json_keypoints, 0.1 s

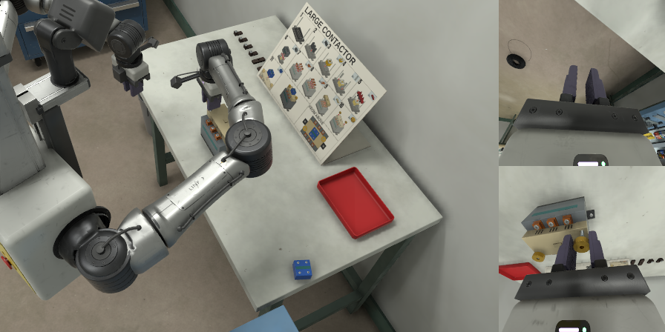R 574 32 151, 0 0 -100, 32 95 0, 24. L 430 198 175, 0 0 -100, 2 -100 0, 18. Base. Camera -124 -655 1188, 48 35 -81, 69 -72 9
{"right": {"points": [574.3, 32.1, 270.9, 567.1, 10.9, 151.0, 581.2, 52.4, 150.9]}, "left": {"points": [430.5, 198.1, 295.1, 430.9, 179.3, 175.1, 430.1, 217.1, 175.1]}, "base": [0.0, 0.0, 0.000]}

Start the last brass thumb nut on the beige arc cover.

{"right": {"points": [574.7, 33.1, 267.1, 568.3, 14.0, 147.2, 580.9, 51.6, 147.1]}, "left": {"points": [430.5, 197.9, 295.1, 431.0, 179.0, 175.1, 430.1, 216.8, 175.1]}, "base": [0.2, 0.1, 0.000]}
